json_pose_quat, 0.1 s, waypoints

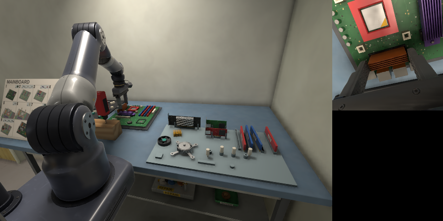R 629 205 53, 0 1 -100, -100 -3 0, 66. Base. Camera -183 -334 424, 86 28 -42, 27 -96 -7
{"arm": {"position": [0.629, 0.205, 0.053], "rotation": [0.002, -0.717, 0.697, 0.002], "gripper": 0.066}, "base": [0.000, 0.000, 0.000]}

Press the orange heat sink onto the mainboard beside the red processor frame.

{"arm": {"position": [0.629, 0.205, 0.066], "rotation": [0.000, -0.714, 0.700, -0.001]}, "base": [0.000, 0.000, 0.001]}
